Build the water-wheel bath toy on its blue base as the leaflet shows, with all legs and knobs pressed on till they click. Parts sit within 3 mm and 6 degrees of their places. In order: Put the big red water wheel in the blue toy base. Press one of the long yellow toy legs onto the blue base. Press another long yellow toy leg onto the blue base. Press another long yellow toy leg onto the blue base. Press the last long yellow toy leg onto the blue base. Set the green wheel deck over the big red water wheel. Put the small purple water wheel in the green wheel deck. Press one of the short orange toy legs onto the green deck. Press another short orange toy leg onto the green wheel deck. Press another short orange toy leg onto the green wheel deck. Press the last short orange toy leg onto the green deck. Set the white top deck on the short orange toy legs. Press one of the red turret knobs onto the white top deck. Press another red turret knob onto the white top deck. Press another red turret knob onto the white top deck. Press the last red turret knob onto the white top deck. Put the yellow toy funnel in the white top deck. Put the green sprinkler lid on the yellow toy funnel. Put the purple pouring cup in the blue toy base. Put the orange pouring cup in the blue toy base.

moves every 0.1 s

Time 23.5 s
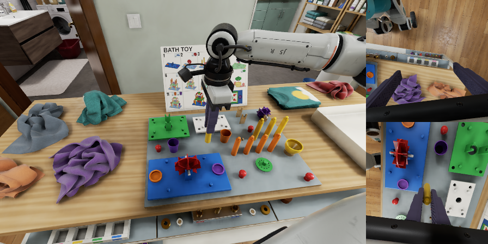C543 R521597343501600500486500599017e591531319 L398545253500600500409500458128e376511190 E476543

R451503481e461497516
R451503481
R451503481
R452505482
R457507484
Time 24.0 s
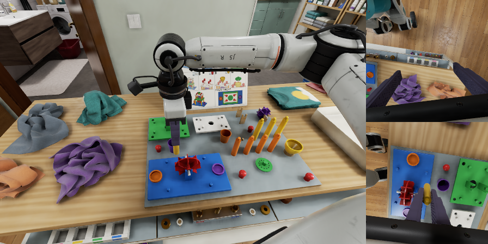C543 R491599331501600500486500599017e568530326 L398545253500600500409500458128e376511190 E476543

R470513489
R484517494
R495511498
hold
R500500500
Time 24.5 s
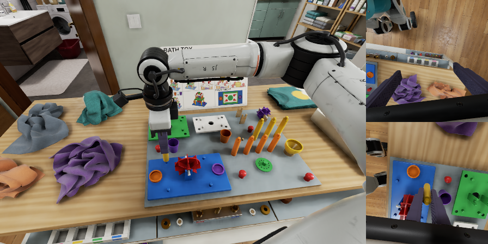C543 R485604329500600500486500599017e560533327 L398545253500600500409500458128e375511190 E476543

hold
hold
R501502500
R501504500
R500507500
R500509500
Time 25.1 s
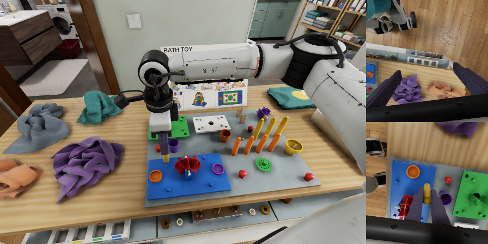C543 R485606329500600500486500599017e560534327 L398545253500600500409500458128e376511190 E476543

R500509500
R500511500
R500511500
R500509500
R500509500
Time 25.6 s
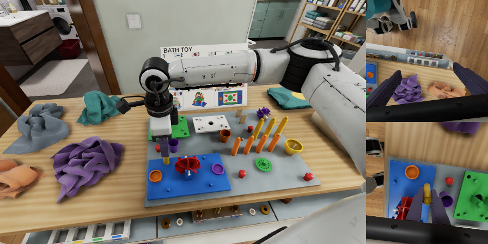C543 R485609329500600500486500599017e559535327 L398545253500600500409500458128e375511190 E476543

hold
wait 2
R500505500500500500513
R500501500
hold
hold
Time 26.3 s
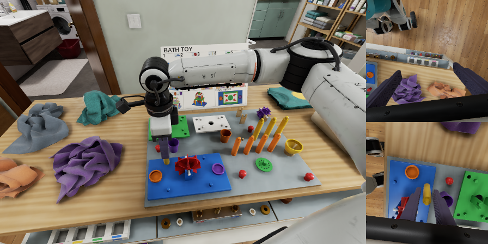C543 R485609329500600500486500599031e560535327 L398545253500600500409500458128e376511190 E476543

R500499499
hold
hold
hold
R500481501
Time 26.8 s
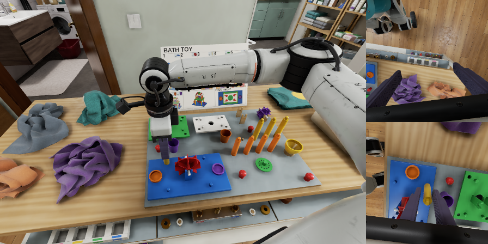C543 R485608329500600500486500599030e560535327 L398545253500600500409500458128e376511190 E476543

R502463501e503479498
R510458502
R521461504
R535474508
R546490510
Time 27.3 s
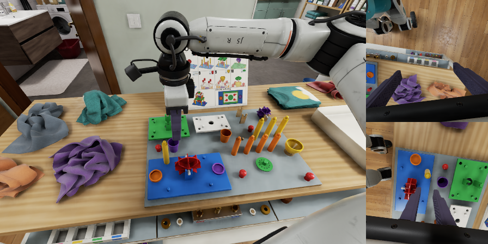C543 R494589331500600500486500599030e569525325 L398544253500600500409500458128e376511190 E476543

R551500513
R551504516
R549506518
R548507520e536505484
R548507522e532503483
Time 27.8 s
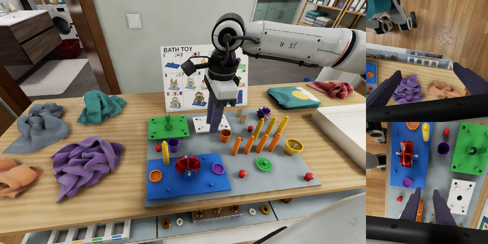C543 R525592342499600500486500599030e593530317 L398545253500600500409500458128e376511190 E476543

R547507524
R547507523
R548505522500501499504
R549503520
R549502518
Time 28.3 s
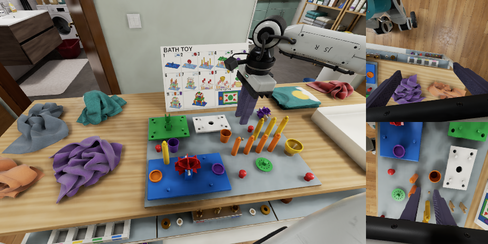C543 R549594353500600500487500599030e608533308 L398544253500600500409500458128e376511190 E476543

R549502516
R547502514
R537505510
R525507506
R512505503
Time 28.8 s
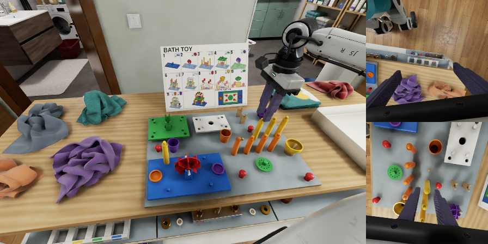C543 R571597360500600500487500599034e616535300 L398544253500600500409500458128e376511190 E476543

R503502502
hold
R499500500
hold
hold
R500518500
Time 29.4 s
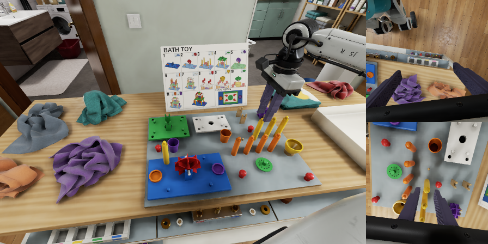C543 R571597360500600500487500599034e616535300 L398544253500600500409500458128e376511190 E476543

R500535500
R500535499
R500526500e500502500
R500514500e500500500
R500505499e501500499
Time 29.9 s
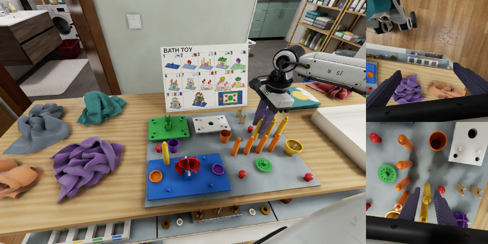C543 R571613360500600500487500599034e616538301 L398545253500600500409500458128e375512190 E476543

Re501500499
R500500500500499501466
hold
R500500500500500500500
hold
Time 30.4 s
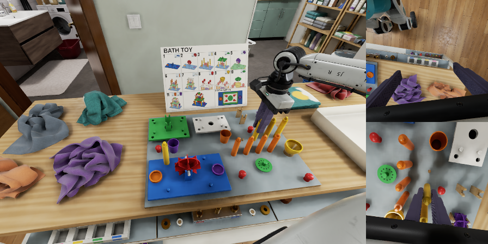C543 R571613360500600500486500599018e616538300 L398545253500600500409500458128e375512190 E476543

hold
hold
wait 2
R500482500
R498465499
R491456494
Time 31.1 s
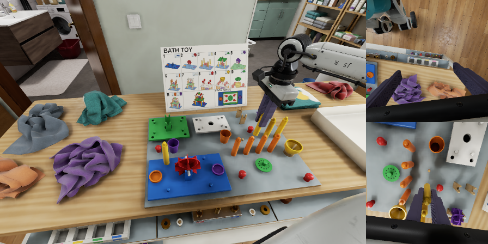C543 R570603360499600500486500599017e616537300 L398545253500600500409500458128e375512190 E476543

R483455489
R473463482
R464473476e492491508
R459483473e490491510
R456489471e488493512
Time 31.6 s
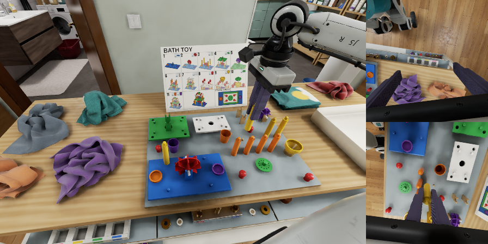C543 R552587347500600500486500599017e613532303 L398545253500600500409500458128e375511190 E476543

R455493471e485492514
R455494471
R455495471
R455495470
R455494470
